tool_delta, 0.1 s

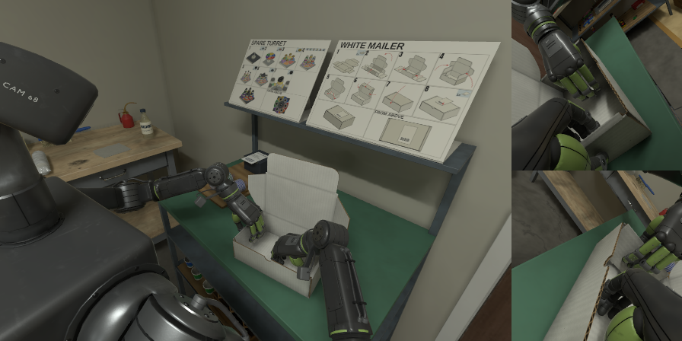R 83 604 508, 6 99 15, -83 -3 55, 50, tips 8 1 125, 20 66 124, 4 68 126, -12 69 121, -21 38 55. L -35 574 612, 5 100 8, -83 -1 55, 14, tips 15 -36 123, 22 -66 126, 3 -65 126, -14 -63 121, -21 -38 54. Base. Camera 1501, -1 48 88, 100 1 0

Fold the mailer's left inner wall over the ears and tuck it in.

R502497514501501500497t502504501i500502501m500500500r500500500l500500500 L499499496500500499486t502485494i500504499m500504499r501507498l500500501 B500500500
